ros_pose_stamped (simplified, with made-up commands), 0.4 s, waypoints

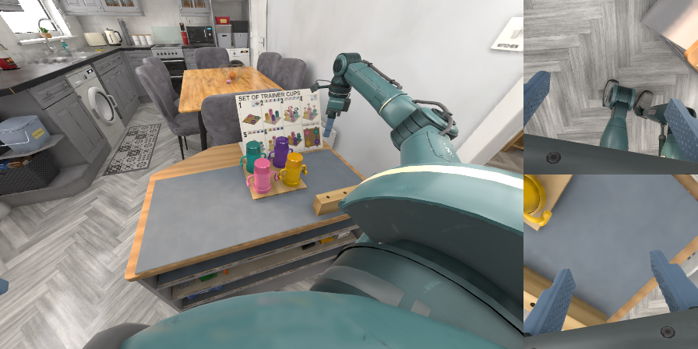R 421 -630 205, 1 1 -100, 51 -86 -1, 73. L 419 279 199, -1 1 -100, 11 -99 -1, 110. Base. Head -38 41. Camera 95 -52 512, 59 -47 -66, -62 -78 0
right_pose: {position: {x: 0.4210, y: -0.6300, z: 0.2052}, orientation: {x: -0.965, y: -0.262, z: -0.009, w: 0.005}}
right_gripper: {position: 0.0727}
left_pose: {position: {x: 0.4189, y: 0.2787, z: 0.1986}, orientation: {x: -0.999, y: -0.054, z: 0.003, w: 0.004}}
left_gripper: {position: 0.1100}
base: {forward: 0.0000, left: 0.0000, turn_left: 0.000}
head: {pan: -0.668, tilt: 0.718}

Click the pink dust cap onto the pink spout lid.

right_pose: {position: {x: 0.4209, y: -0.6314, z: 0.2036}, orientation: {x: -0.965, y: -0.262, z: -0.008, w: 0.001}}
left_pose: {position: {x: 0.4189, y: 0.2785, z: 0.1989}, orientation: {x: -0.999, y: -0.052, z: 0.007, w: 0.003}}
base: {forward: -0.0001, left: 0.0002, turn_left: 0.000}
head: {pan: -0.666, tilt: 0.718}
